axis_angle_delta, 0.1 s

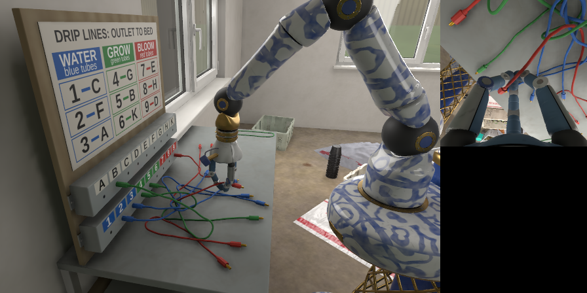R 469 -162 94, 3 -1 -100, 20 -98 1, 0, tips 0 -7 148, 7 4 148, -7 4 148. Base. Camera 608 530 529, -16 -90 -40, -98 18 0

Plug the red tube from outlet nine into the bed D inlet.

position: -1.6 0.1 -2.3; rotation: 0.10 0.18 -0.98 7.7; thumb: 0.0 1.1 -0.5; index: -1.4 -0.9 -0.7; middle: 1.5 -0.9 -0.7
